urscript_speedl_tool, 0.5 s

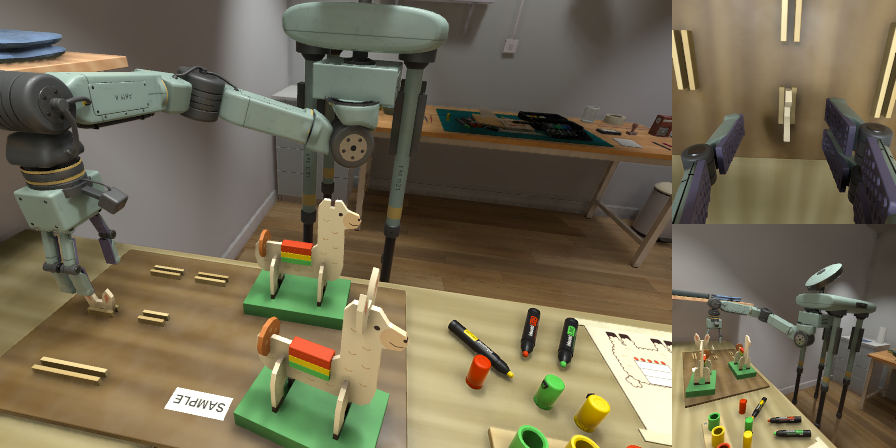R -355 347 416, 0 100 0, -14 0 -99, 62. Base. Camera 1251, 3 51 86, 100 -5 0

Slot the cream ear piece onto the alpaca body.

speedl(in_tool([-0.013, 0.004, 0.019, -0.01, 0.01, 0.08]), a=5)
rq_move(123)
set_base([0.000, 0.000, 0.000])
